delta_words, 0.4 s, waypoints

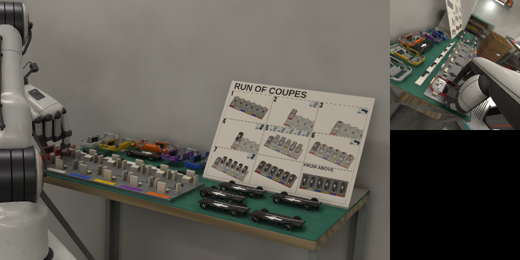R -395 456 1783, 11 98 18, 87 0 -50, 33, tips 22 29 176, 21 104 178, 9 64 89, -15 61 79, -31 60 72. Base. Camera 497, 1 21 98, 100 -5 0

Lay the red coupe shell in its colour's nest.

R down 1 tipaway 0 open 4t500497500i500502500m500500501r500500501l500499501 B500500500
